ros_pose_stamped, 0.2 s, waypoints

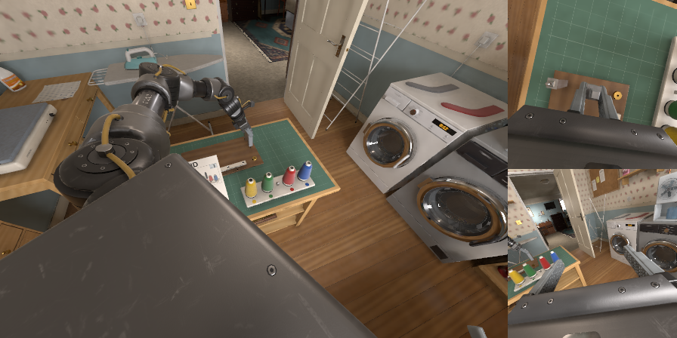R 372 -359 1104, 88 47 -7, 47 -88 0, 110. L 593 533 930, 38 -19 -91, -45 -89 0, 21. Base. Head 43 54. Camera 104 50 1547, 43 40 -81, 68 -73 0
right_pose: {position: {x: 0.3716, y: -0.3593, z: 1.1038}, orientation: {x: -0.710, y: -0.176, z: -0.662, w: 0.165}}
right_gripper: {position: 0.1100}
left_pose: {position: {x: 0.5929, y: 0.5325, z: 0.9297}, orientation: {x: 0.950, y: -0.226, z: 0.210, w: 0.051}}
left_gripper: {position: 0.0215}
base: {forward: 0.0000, left: 0.0000, turn_left: 0.000}
head: {pan: 0.748, tilt: 0.945}

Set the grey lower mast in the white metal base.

right_pose: {position: {x: 0.3712, y: -0.3598, z: 1.1038}, orientation: {x: -0.710, y: -0.176, z: -0.662, w: 0.165}}
left_pose: {position: {x: 0.5810, y: 0.4984, z: 0.9535}, orientation: {x: 0.950, y: -0.226, z: 0.210, w: 0.051}}
left_gripper: {position: 0.0095}
base: {forward: -0.0001, left: 0.0000, turn_left: 0.000}
head: {pan: 0.746, tilt: 0.945}
